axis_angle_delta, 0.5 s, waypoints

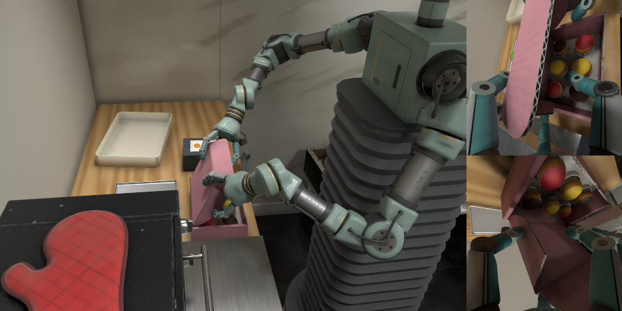R 557 -116 148, 49 58 -65, -20 80 56, 78, tips 0 -47 147, 41 23 147, -41 23 147. L 559 50 147, 48 -59 -65, -84 -51 -16, 79, tips 0 47 147, 41 -24 146, -41 -23 147. Base. Camera 666 939 870, -14 -82 -55, -99 15 3

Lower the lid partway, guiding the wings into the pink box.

right position: -1.8 0.4 -1.9; rotation: -0.08 -1.00 -0.05 10.7; gripper: 7.7; thumb: 0.0 0.0 -0.1; index: 0.0 0.0 0.0; middle: 0.0 0.0 0.0
left position: -1.6 0.4 -1.9; rotation: 0.05 -0.98 -0.17 10.6; gripper: 6.4; thumb: 0.0 0.0 0.0; index: -0.3 0.2 0.0; middle: 0.1 0.0 0.0
base: 0.0 0.0 0.0
